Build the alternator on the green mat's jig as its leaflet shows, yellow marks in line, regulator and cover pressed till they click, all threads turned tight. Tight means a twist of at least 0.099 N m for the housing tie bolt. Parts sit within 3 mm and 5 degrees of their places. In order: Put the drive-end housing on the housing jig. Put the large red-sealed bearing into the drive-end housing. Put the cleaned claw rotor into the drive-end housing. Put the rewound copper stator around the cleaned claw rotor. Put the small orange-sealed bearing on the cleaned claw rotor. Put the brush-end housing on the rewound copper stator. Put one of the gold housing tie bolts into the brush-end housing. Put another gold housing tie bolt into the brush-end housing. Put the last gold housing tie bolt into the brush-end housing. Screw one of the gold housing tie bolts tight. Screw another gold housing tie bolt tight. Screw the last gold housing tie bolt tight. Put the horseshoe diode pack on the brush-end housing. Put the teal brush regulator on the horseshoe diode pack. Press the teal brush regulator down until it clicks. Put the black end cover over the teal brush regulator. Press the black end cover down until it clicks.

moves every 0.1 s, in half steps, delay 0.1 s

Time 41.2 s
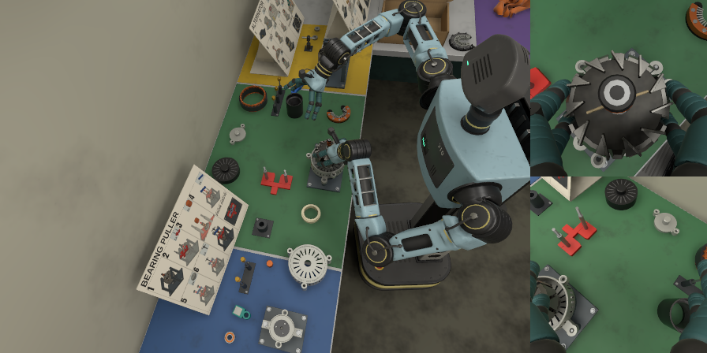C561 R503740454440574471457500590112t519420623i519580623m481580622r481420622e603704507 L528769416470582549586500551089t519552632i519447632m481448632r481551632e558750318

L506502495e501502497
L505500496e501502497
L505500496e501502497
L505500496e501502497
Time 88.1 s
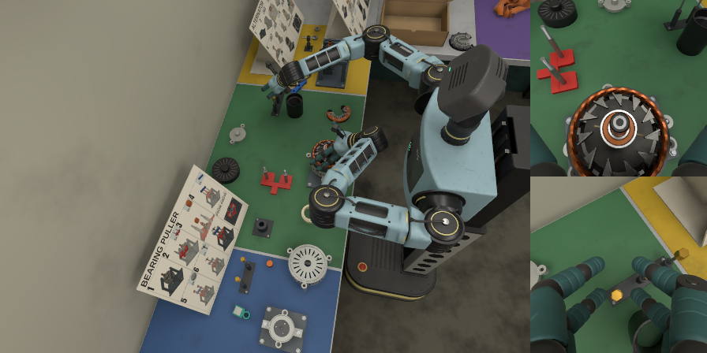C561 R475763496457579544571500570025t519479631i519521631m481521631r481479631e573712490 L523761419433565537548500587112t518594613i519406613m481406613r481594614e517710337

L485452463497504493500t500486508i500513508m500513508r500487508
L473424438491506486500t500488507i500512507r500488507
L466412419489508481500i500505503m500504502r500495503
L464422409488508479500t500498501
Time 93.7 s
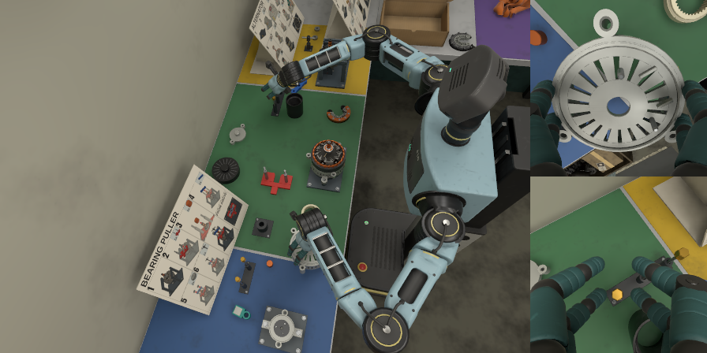C561 R475763495457579544571500570025t519479631i519521631m481521631r481479631e573712490 L505767331498600501584501554112t520567630i519432630m481431629r481568630e540706262

L531428607500550500500
L533428606500550500500
L531428607502550499500
L531428607502550499500t498460505i501565500m501559502r501436500
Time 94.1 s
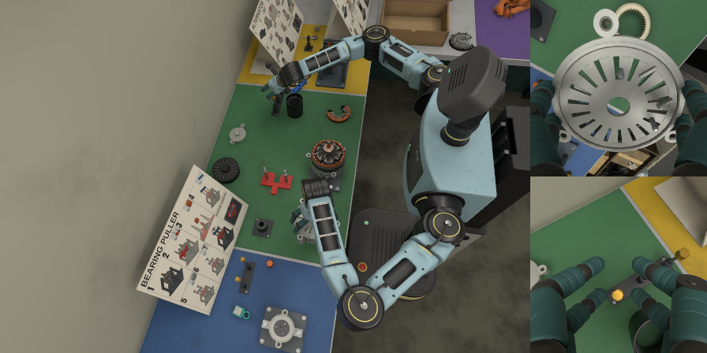C561 R475763495457579544571500570025t519479631i519521631m481521631r481479631e573713491 L510755350499600500596501527112t520567630i519432630m481431629r481568630e528702275

L531430607502550499500
L533430606500548500500i501565500m501559502r501436500
L532430604501548502500i501565500m501559502r501436500e468462606
L532430604503550501500i501565500m501559502r501436500e478460608
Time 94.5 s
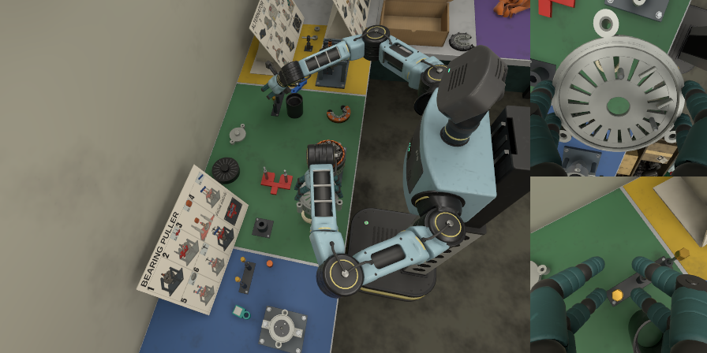C561 R475763496457579544571500570025t519479631i519521631m481521631r481479631e573713491 L514744368500600501600500497112t519567629i519432630m481431629r481568630e519697292

L532434604503550501500i501565500m501559502r501437500
L533438606502550499500i501565500m501559502r501437500
L532452611502552499500i501565500m501559502r501437500
L534466614503554501500i501565500m502559502r502437500
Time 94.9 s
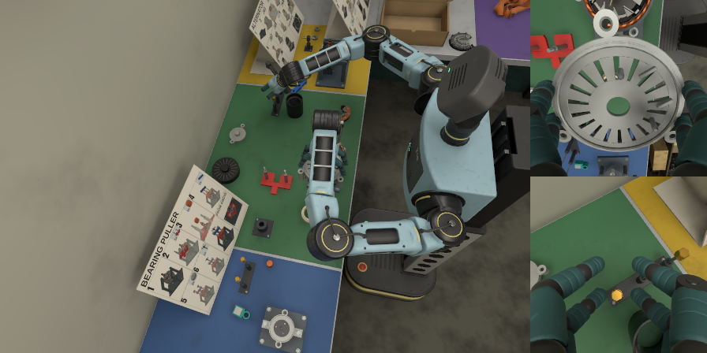C561 R475763496457579544571500570025t519479631i519521631m481521631r481479631e573712491 L519732387500600501595500468112t519567629i519432630m481431629r481568630e515690311

L534484614503554501500i502565500m502559502r502437500
L532498609503552501500i502565500m502559502r502436500
L528518591503544501500i502565499m502559502r502436500
L521538568503534501500i502565499m502559502r502437500
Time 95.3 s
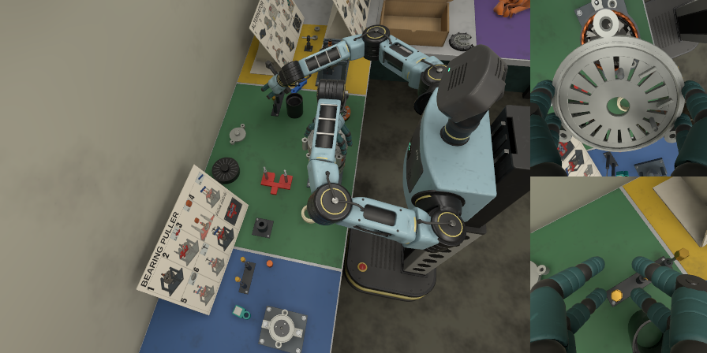C561 R475763496457579544571500570025t519479631i519521631m481521631r481479631e573712491 L525729407501600500579499439112t519567629i519432630m481431629r481568630e518688332

L512560539504520503500i502565500m502559502r502437500
L506578517i502565499m502559502r502437500
L502588504i502565499m502559502r502437500
L501588497i502566499m502559502r502437500
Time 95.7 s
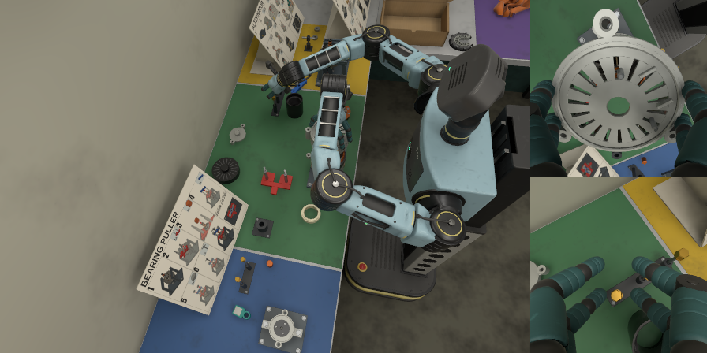C561 R475763496457579544571500570025t519479631i519521631m481521631r481479631e573712490 L528738417501600501569500427112t519567629i519432630m481431629r481568630e519692341

L500562496500500500500i502566499m502559502r502437500
Li502566499m502559502r502437500
Li502566499m502559502r502437500
L503498496i502566499m502559502r502437500
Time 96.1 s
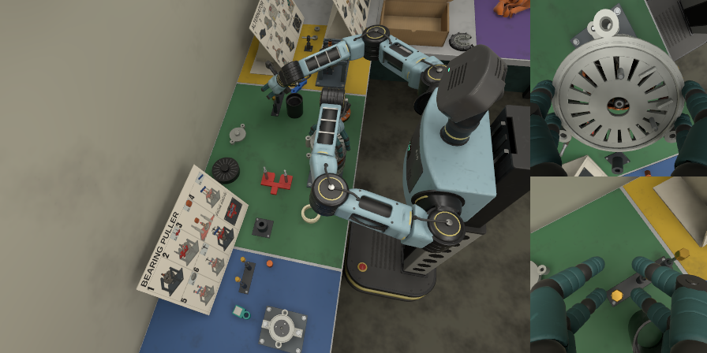C561 R475763496457579544571500570025t519479631i519521631m481521631r481479631e573712491 L527750417501600501568500427112t519567629i519432630m481431629r481568630e518698341

Li502566499m502559502r502437500
Li502566499m502559502r502437500
L503500496i502566499m502558502r502437500
L503504496i502566499m502558502r502437500
L503506496500498500500t498460505i502566499m502558502r502437500
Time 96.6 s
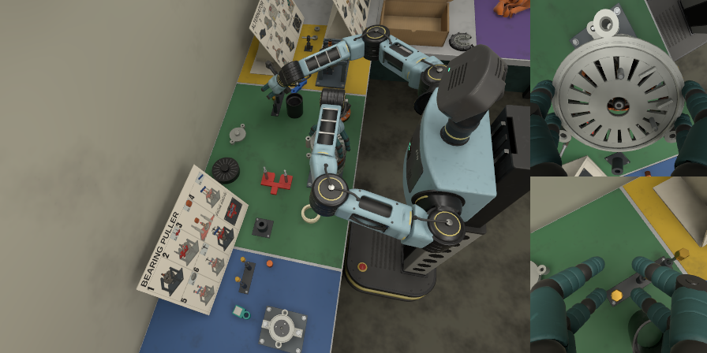C561 R475763496457579544571500570025t519479631i519521631m481521631r481479631e573712491 L528751417501600501568500427112t519567629i519432630m481431629r481568630e518698340

L503508496i502566499m502558502r502437500
L503508496i502566499m502558502r502437500
L503510496i502566499m503558502r503437500
L503508496i503566499m503558502r503437500
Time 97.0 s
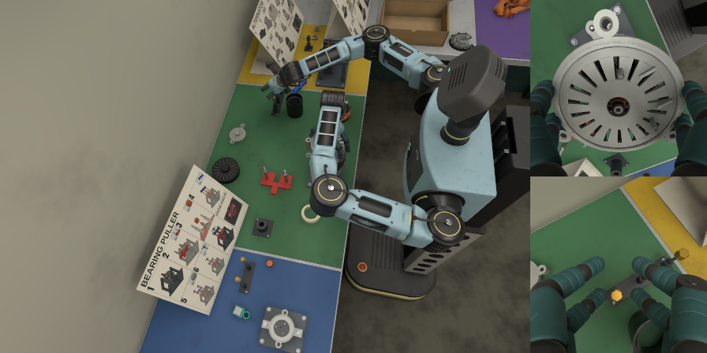C561 R475763496457579544571500570025t519479631i519521631m481521631r481479631e573712491 L528753417501600501569500428112t519567629i519432630m481431629r481568630e518699340

L503508496i503566499m503558502r503437500
L501508497i503566499m503558502r503437500
L501508497i503566499m503558502r503437500
L501508497i503566499m503558502r503437500
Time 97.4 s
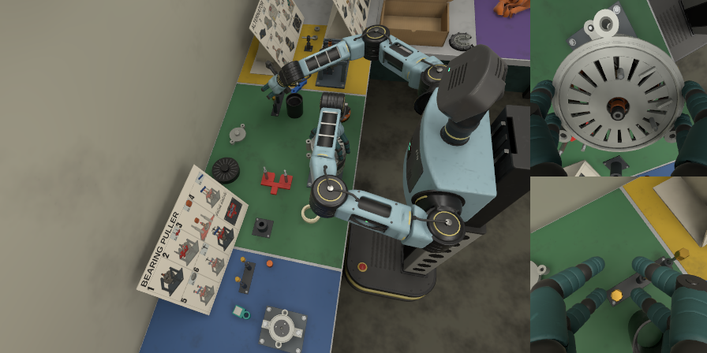C561 R475763496457579544571500570025t519479631i519521631m481521631r481479631e573712491 L528755417501600501569500428112t519567629i519432630m481431629r481568630e518700340

L503510496i503566499m503558502r503437500
L503510496i503566499m503558502r503437500
L503510496i503566499m503558502r503437500
L503508496i503566499m503558502r503437500
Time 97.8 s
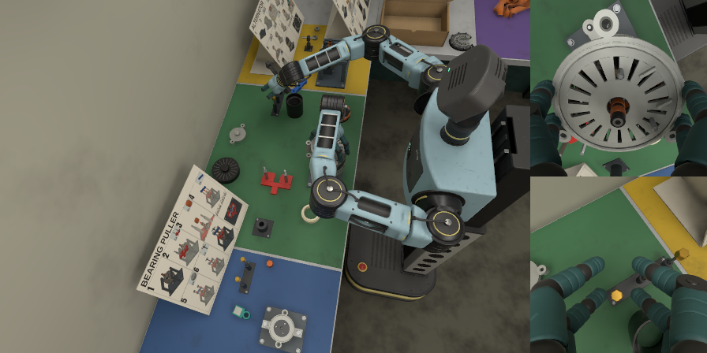C561 R475763496457579544571500570025t519479631i519521631m481521631r481479631e573712491 L528757417501600501569500428112t519567629i519432630m481431629r481568630e518701340

L501508497i503566499m503558502r503437500
L501508497i503566499m503558502r503437500
L501508497i503566499m503558502r503437500
L503506496i503566499m503558502r503437500
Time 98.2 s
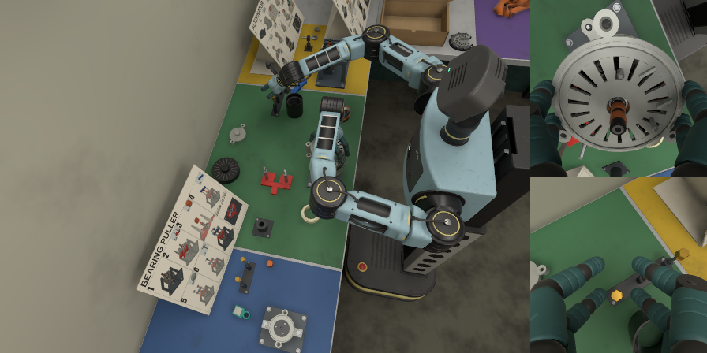C561 R475763496457579544571500570025t519479631i519521631m481521631r481479631e573712491 L528759417501600501569500428112t519567629i519432630m481431629r481568630e518702340

L503504496i503566499m503558502r503436500
Li503566499m503558502r503437500
Li503566499m503558502r503437500
L501496497i503566499m503558502r503437500
Li503566499m503558502r503437500
Lt497460505i503566499m503558502r503437500
Li503567499m503558502r503437500
Li503567499m503558502r503437500
Li503566499m503558502r503437500
L503500496t498478505i502537506m502532506r502465506
Lt500498501i500503501m500503501r500497501
Lt500502500i500498499m500498499r500502499
Lt500504499i500497498m500497498r500504498
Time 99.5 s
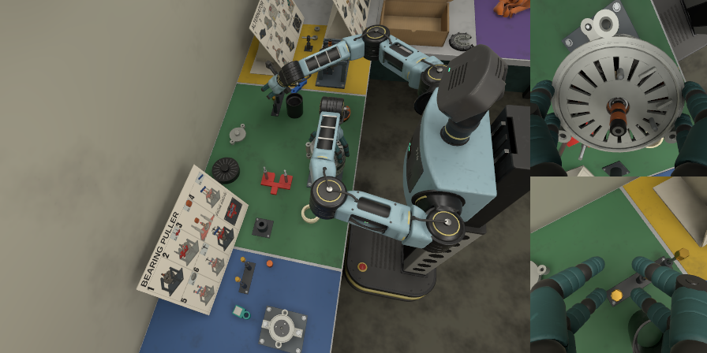C561 R475763496457579544571500570025t519479631i519521631m481521631r481479631e573712490 L528760417501600501569500428112t519569629i519430629m481429628r481569629e518702340

Lt500511493i500492494m500492494r500509494
L503496496t500511492i500489492m500489492r500511492
Lt500506495i500493495m500493495r500506496
Lt500501500i500499500m500500501r500501500
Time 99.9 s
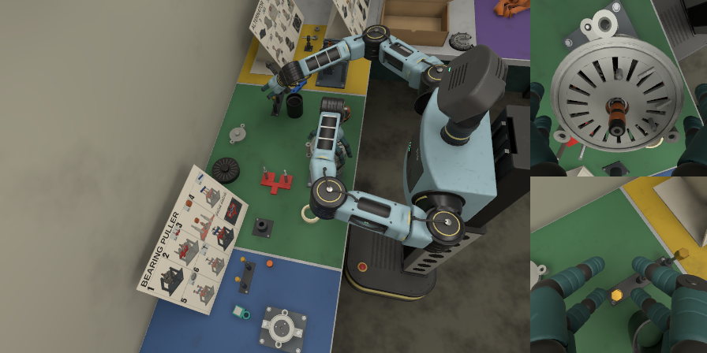C561 R475763496457579544571500570025t519479631i519521631m481521631r481479631e573712490 L528759417501600501569500428112t519580623i519422623m481420622r481578623e518702340

Lt500498501r500499501
Lt500498501
Lm500501501
hold
L501496497t500497502i500505503m500506504r500495503
R503496496 L498476490502496499500t500490506i500512507m500514507r500488507
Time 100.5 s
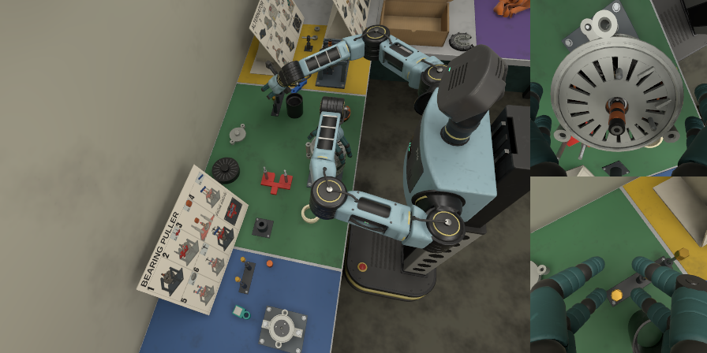C561 R475763496457579544571500570025t519479631i519521631m481521631r481479631e573712490 L528759417501600501569500428112t519578623i519422624m481422624r481578624e518702340

R505494496 L491454480504490498500t500490507i500512507m500514507
L479446459506480495500t500491506i500511505m500513504r500489505
L469450439509470491500t500490503i500511502m500510502r500490502
L459462422513462490500t500488501i500513500m500513500r500487501
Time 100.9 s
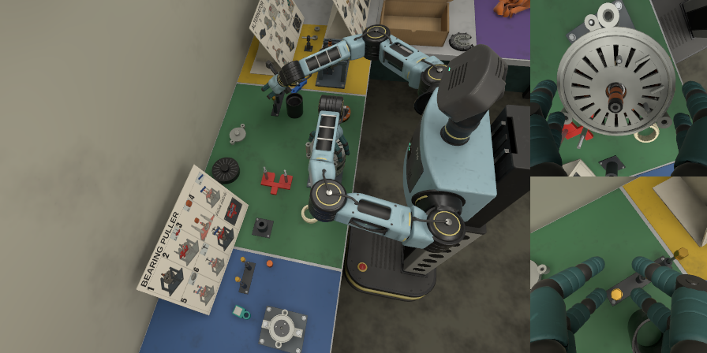C561 R475763496457579544571500570025t519479631i519521631m481521631r481479631e573712491 L526753414502600503573501431112t519568630i519434631m481435631r481567630e517700336

L455472413515456489500t500489500i500512500m500512500r500487500
L451480410515454489500t500490500i500511500m500511500r500488500
L453486409515454490500t500489500i500512500m500511500r500488500
L453490409516454492500t500489500i500512500m500511500r500488500
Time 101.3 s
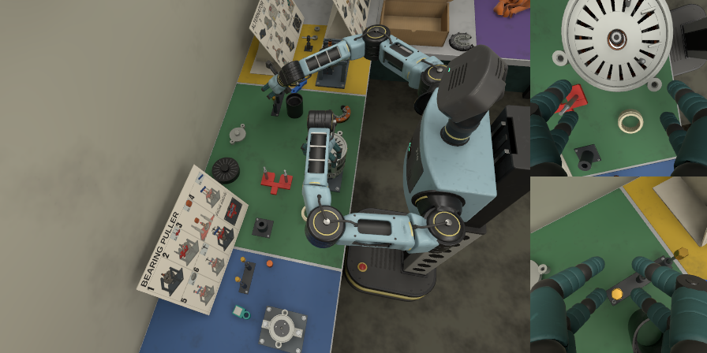C561 R475762495457579544571500570025t519479631i519521631m481521631r481479631e573712491 L518748401506599513587501451090t519554632i519448631m481449631r481552631e514700317

L452492408516452492500t500490500i500511500m500511500r500488500
L452490408519452493500t500489500i500511500m500511500r500488500
L453490409518454496500t500489500i500510500m500505500r500495500
L455492409519454498500t500496500i500505500m500505500r500495500
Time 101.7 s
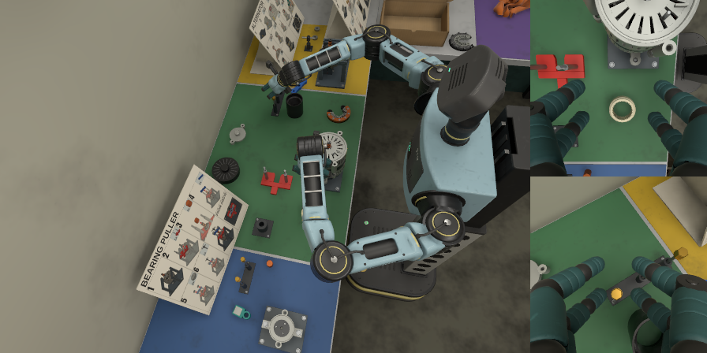C561 R475762495457579544571500570025t519479631i519521631m481521631r481479631e573712491 L510746386505597525598501478063t519540632i519461631m481462631r481538631e517703296

L455492409519454498500t500496500i500504500m500504500r500496500
L455492409519454498500t500492498i500512498m500513498r500487498
L454490411518454500500t500497500i500502500m500502500r500498500
L454492411517454503500i500499500
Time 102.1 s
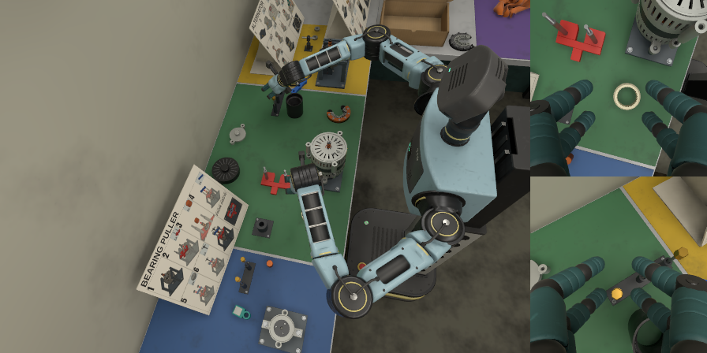C561 R475762495457579544571500570025t519479631i519521631m481521631r481479631e573712491 L501744370497593537600500506047t519532631i519469631m481469631r481532631e526705277

L454492411518454505500
L454492411519454507500t500501500m500498500r500502500
L456492412517454508500
L456490412517452508500
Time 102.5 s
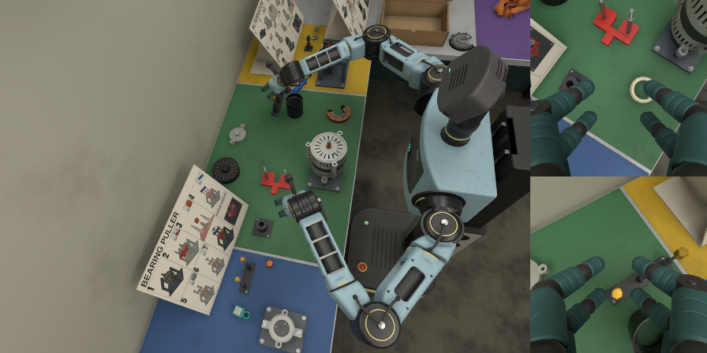C561 R475762495457579544571500570025t519479631i519521631m481521631r481479631e573712491 L492743355484588545594500533047t519532632i519469631m481468631r481532631e538706264

L456490412516452510500
L455490413516452510500
L455492413515454513500
L455492413513454514500
